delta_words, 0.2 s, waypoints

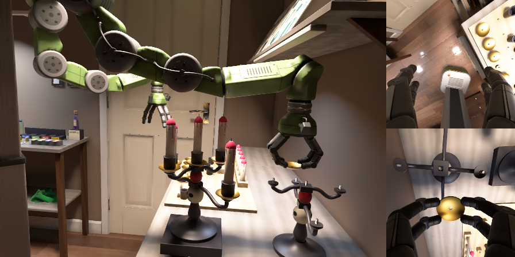R 281 216 703, 0 100 1, -99 0 10, 34, tips 18 -25 130, 18 25 130, -18 25 130, -18 -25 130. L -173 206 1309, 0 100 0, 77 0 -64, 126, tips 18 74 147, 18 -74 147, -18 -74 147, -18 74 147. Base. Camera 1217, 1 17 99, 100 -4 0

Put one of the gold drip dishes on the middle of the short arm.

R right 9 up 6 near 38 ccw 1 tipright 1 close 2t500501500i500499499m500499499r500501500 L right 0 B500500500
